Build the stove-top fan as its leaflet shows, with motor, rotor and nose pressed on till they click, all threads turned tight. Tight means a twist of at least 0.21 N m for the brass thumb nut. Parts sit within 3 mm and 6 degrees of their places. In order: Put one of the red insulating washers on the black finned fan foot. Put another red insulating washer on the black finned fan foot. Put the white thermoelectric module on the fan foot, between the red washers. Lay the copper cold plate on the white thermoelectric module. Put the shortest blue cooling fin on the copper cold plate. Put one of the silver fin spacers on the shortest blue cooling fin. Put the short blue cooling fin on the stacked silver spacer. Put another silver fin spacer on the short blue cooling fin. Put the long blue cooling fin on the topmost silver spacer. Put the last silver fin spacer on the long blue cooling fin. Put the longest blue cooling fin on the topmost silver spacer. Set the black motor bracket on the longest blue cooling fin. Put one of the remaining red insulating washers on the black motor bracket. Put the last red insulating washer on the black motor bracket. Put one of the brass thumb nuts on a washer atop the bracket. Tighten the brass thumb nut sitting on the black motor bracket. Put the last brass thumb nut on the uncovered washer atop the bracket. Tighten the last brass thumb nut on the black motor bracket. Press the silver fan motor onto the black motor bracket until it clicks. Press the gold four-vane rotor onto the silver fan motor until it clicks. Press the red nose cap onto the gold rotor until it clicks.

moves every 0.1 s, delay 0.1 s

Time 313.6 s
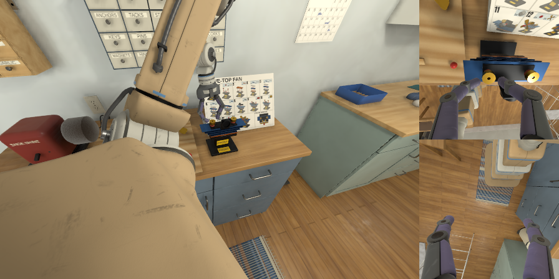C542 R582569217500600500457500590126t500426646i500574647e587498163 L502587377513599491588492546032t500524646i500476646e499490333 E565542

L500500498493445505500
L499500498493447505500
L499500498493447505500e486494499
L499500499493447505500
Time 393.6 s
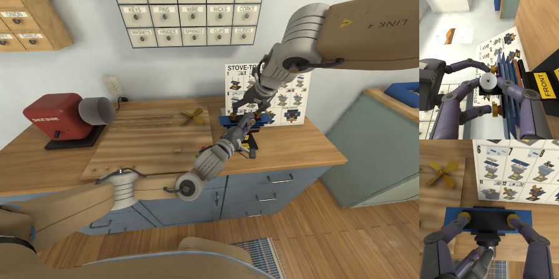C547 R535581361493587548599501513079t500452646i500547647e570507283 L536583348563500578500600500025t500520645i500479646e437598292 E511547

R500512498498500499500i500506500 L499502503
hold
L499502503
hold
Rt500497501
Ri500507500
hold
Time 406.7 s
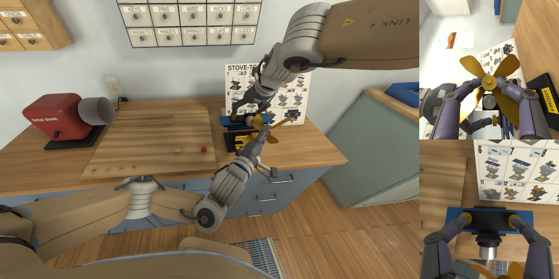C547 R535581361492587548599502513082t500451646i500549647e570506282 L546583333561500579500600500021t500519646i500481646e452599287 E511547

Ri500507500
Rt500502500
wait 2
Ri500506500
L499501500
Rt500503501 L491501501501499497500
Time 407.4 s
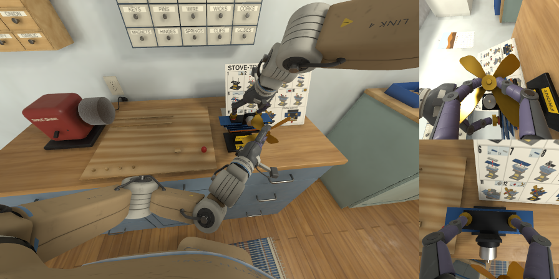C547 R535581361493587548599501513082t500451645i500549646e570506282 L546583333561500579500600500021t500519646i500481646e452598287 E511547

Ri500505500 L483501503501498495500
L482501508500498495500
L484500512500498496500
L491500511t500485495i500522491
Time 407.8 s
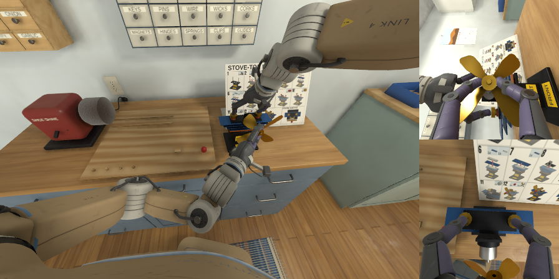C547 R535581361493587548599501513082t500451646i500549646e570506282 L540583335559496580506600500021t500519646i500481646e447600287 E511547

Rt500504501i500504501 L498501507t500482493i500526488
L500501505t500480491i500530485
L500501504t500477489i500533483
L500501503t500474487i500536480
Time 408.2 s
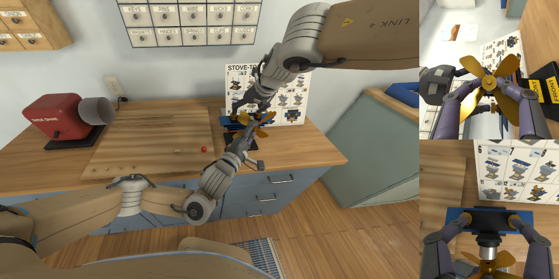C547 R535581361493587548599501513082t500451646i500549647e570506282 L537583338559495581507600501021t500519646i500481646e444599288 E511547

Ri500503500 L500501503t500472485i500540476
L500501503500500499500
Rt500504501 L500501503t500472485
Ri500502500 Lt500472486
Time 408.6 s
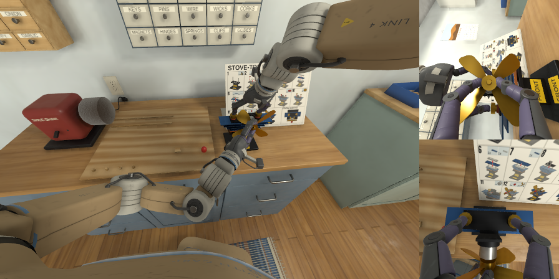C547 R535581361493587548599501513082t500451646i500549647e570506282 L537583340558495581508600501020t500518645i500481646e444599289 E511547

hold
Rt500505500
hold
hold
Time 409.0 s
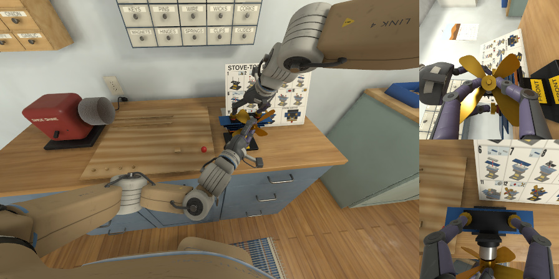C547 R535581361492587548599502513082t500451646i500549646e571506282 L537583341558494581508600501020t500518645i500481646e443599289 E511547

Ri500501501
hold
Ri500500501
Rt500505501 L501501499
hold
Ri500500501
Rt500506501i500500501
Ri500499501
Rt500506500 L500501500
R502514498i500499500 L500501502
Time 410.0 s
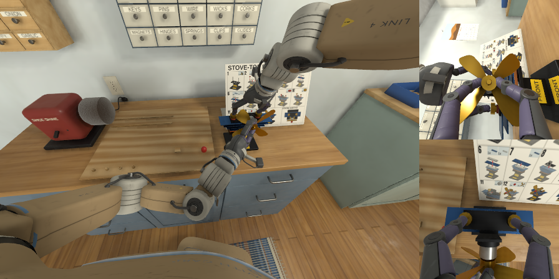C547 R535581361493587548599501513082t500451646i500549647e570506282 L537583341558494581508600501020t500518645i500481646e444599289 E511547

L500501504e500495506
L500501505
Rt500506501i500498501 L499501507
L499501508
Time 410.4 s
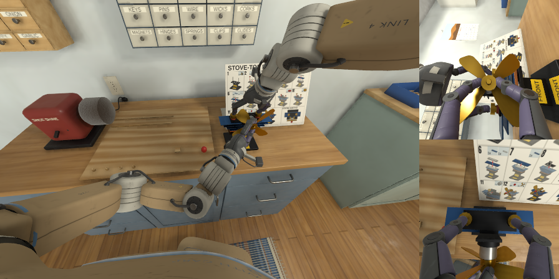C547 R535581361492587548599501513082t500451646i500549646e570507282 L537583342559495581508600500020t500518645i500481646e443598291 E511547

Rt500507501 L499501509
Ri500498501 L499501510
Ri500497500 L499501510
Rt500507500
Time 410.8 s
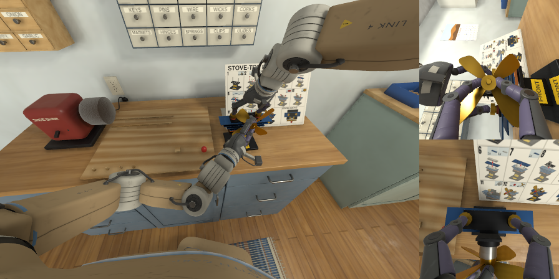C547 R535581361492587549599501513082t500451646i500549647e570507283 L537583343559495580508600500020t500518645i500481646e442598292 E511547

L499501508
L499501506
Ri500496501 L500501505
hold
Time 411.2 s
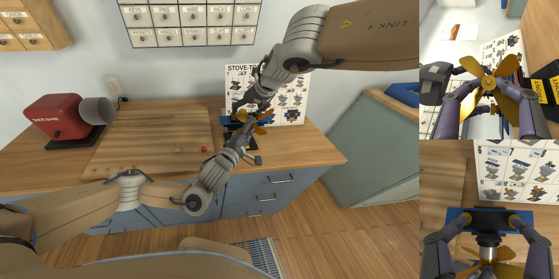C547 R535581361492587548599502513082t500451646i500549646e570507283 L537583343559495580508600500020t500518645i500481646e442598291 E511547

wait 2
Ri500495501
hold
Rt500508501
hold
Ri500495501
L500501504
Ri500494501 L500501502
L500501501
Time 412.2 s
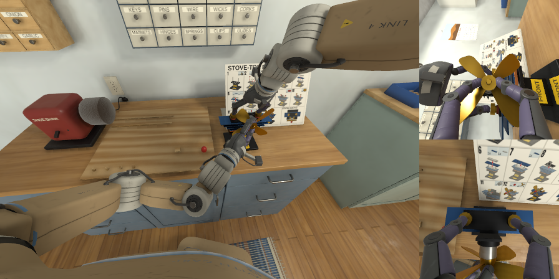C547 R535581361492587548599502513081t500451646i500549647e570507283 L537583342559495581508600500020t500518645i500481646e443598291 E511547

L501501499
Rt500509500 L501501498
L501502497
hold
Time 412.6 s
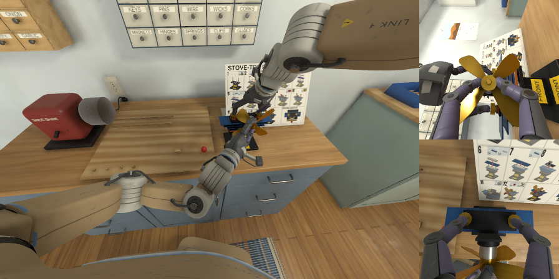C547 R535581361492587548599502513081t500451646i500549647e571507282 L537583342558495581508600500020t500518645i500481646e443598290 E511547

L501501497
hold
Ri500493501
hold
Rt500509500
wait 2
L500501499500500500500
Rt500510501i500492501
hold
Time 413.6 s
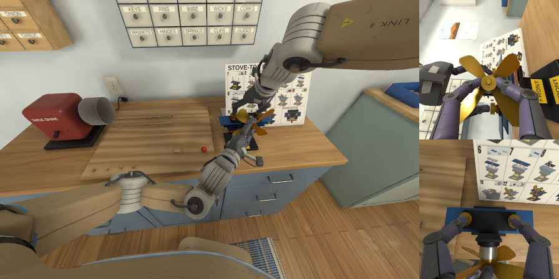C547 R535581361493587548599501513081t500451646i500549647e570506282 L537583342558495581509600500020t500518645i500481646e444598290 E511547

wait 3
Ri500492500
Rt500511500
Lt500475487i500537479
Lt500488495i500518493
L501501498t500501500i500500501
L501502497501500501500t500503500i500498500
